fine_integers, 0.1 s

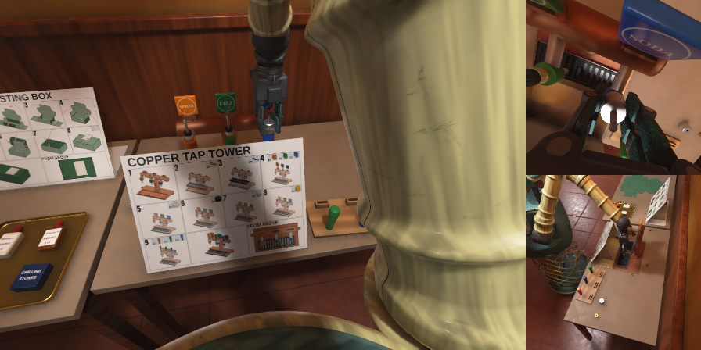R 669 -289 947, 1 0 -100, -14 -99 0, 33. Base. Camera 126 -33 1321, 66 -29 -69, -40 -92 0
66932,-28890,94683,-31332,2264,-108,3314,0,0,0

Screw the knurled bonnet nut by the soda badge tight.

66860,-28897,94964,-31315,2446,-108,0,0,1,0
